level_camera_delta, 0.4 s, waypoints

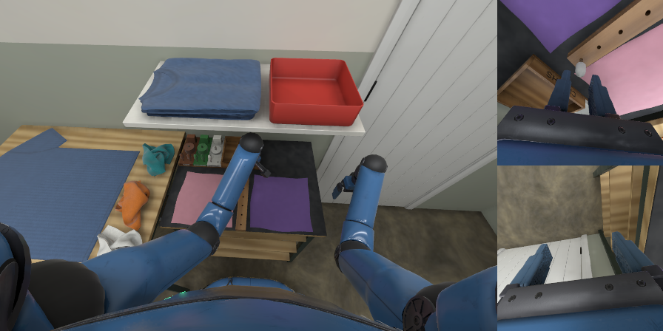R 421 772 392, 0 100 0, -100 0 5, 94. L -18 701 466, -12 98 16, -80 0 -60, 30. Head 3 54. Camera 794, 0 81 58, 100 0 0

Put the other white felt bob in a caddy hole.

R500500500500500500500 L500536502499500500500 E501500
